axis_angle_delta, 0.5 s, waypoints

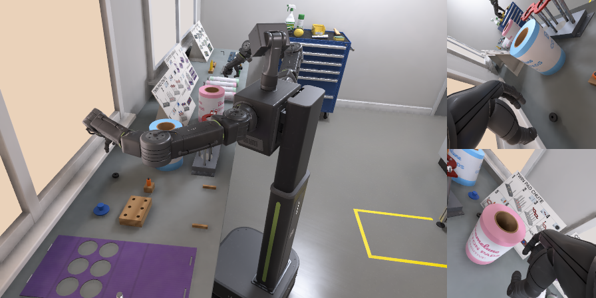R 504 -479 1046, 0 0 -100, 77 64 0, 20, tips 14 16 91, 14 61 91, 5 36 62, -9 33 56, -18 33 50. L 529 401 1003, 23 6 -97, -26 97 0, 42, tips 13 -12 104, 19 -67 105, 5 -66 105, -8 -34 56, -18 -33 50. Base. Camera -415 1106 1735, 43 -72 -55, -84 -54 5

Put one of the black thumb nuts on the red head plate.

right position: -0.1 0.0 0.0; rotation: 0.10 0.32 0.94 0.2; gripper: 2.0; thumb: 0.0 -0.1 0.0; index: 0.0 0.0 0.0; middle: 0.0 0.0 -0.1; ring: 0.0 0.1 -0.1; little: 0.0 -0.1 -0.1
left position: -0.2 -0.1 0.2; rotation: 0.18 -0.97 0.16 0.1; gripper: 4.2; thumb: 0.0 0.0 0.0; index: 0.0 0.0 0.0; middle: 0.0 0.0 0.1; ring: 0.0 0.0 0.0; little: 0.0 0.0 0.0
base: 2.4 0.3 -4.0
